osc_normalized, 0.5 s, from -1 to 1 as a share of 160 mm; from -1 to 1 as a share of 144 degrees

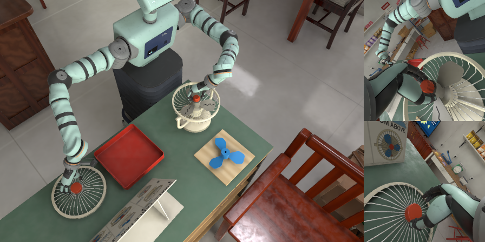R 414 -735 93, 0 0 -100, 22 -97 0, 58, tips 13 4 105, 18 75 106, 3 75 106. L 490 -88 181, 0 0 -100, 56 83 0, 36, tips 13 -15 105, 17 -63 105, 3 -63 106. Base. Camera 1000 -688 1230, -38 37 -85, 69 72 1

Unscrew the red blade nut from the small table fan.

[0.000, 0.000, 0.000, 0.000, 0.000, 0.000, -0.45, 0.000, 0.000, 0.000, 0.000, 0.000, 0.000, 0.000, 0.000, 0.000, 0.000, -0.005, -0.004, 0.000, 0.001, 0.007, 0.46, 0.000, -0.050, 0.000, 0.000, 0.038, 0.000, 0.000, 0.058, 0.000, 0.000, 0.000, 0.000]
